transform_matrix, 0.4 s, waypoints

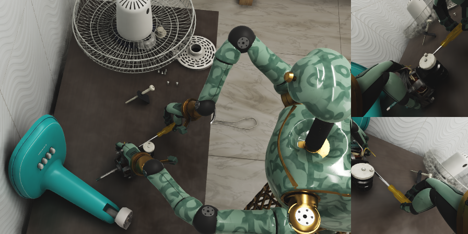R 421 -167 49, 7 17 -98, 72 -69 -6, 10, tips 13 26 105, 18 49 106, 3 49 105. L 532 -37 48, 13 -11 -99, -68 72 -17, 71, tips 4 0 103, 19 -85 106, 4 -81 105. Camera 373 714 1615, 2 -50 -86, -100 -9 3
right matrix: 0.687 0.723 0.073 0.421 0.706 -0.688 0.168 -0.167 0.171 -0.064 -0.983 0.049; gripper: 0.010; thumb: 0.013 0.026 0.105; index: 0.018 0.049 0.106; middle: 0.003 0.049 0.105
left matrix: -0.724 -0.677 0.134 0.532 -0.689 0.717 -0.106 -0.037 -0.024 -0.169 -0.985 0.048; gripper: 0.071; thumb: 0.004 0.000 0.103; index: 0.019 -0.085 0.106; middle: 0.004 -0.081 0.105

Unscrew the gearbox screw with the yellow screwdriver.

right matrix: 0.757 0.555 -0.346 0.423 0.626 -0.463 0.628 -0.168 0.188 -0.692 -0.697 0.047; gripper: 0.001; thumb: 0.014 0.043 0.099; index: 0.017 0.036 0.101; middle: 0.003 0.046 0.103
left matrix: -0.728 -0.672 0.135 0.530 -0.685 0.720 -0.112 -0.038 -0.022 -0.174 -0.985 0.044; gripper: 0.056; thumb: 0.015 -0.047 0.094; index: 0.017 -0.054 0.107; middle: 0.003 -0.064 0.104
